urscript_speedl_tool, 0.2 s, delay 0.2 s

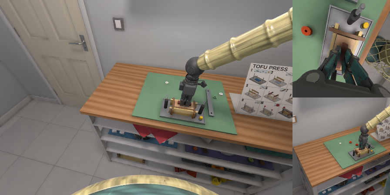R 221 546 521, 0 100 0, -22 0 -97, 14. Base. Camera 640, 0 70 72, 100 0 0

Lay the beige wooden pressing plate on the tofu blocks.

speedl(in_tool([0.000, 0.000, 0.000, 0.00, 0.00, 0.00]), a=5)
rq_move(255)
set_base([0.000, 0.000, 0.00])
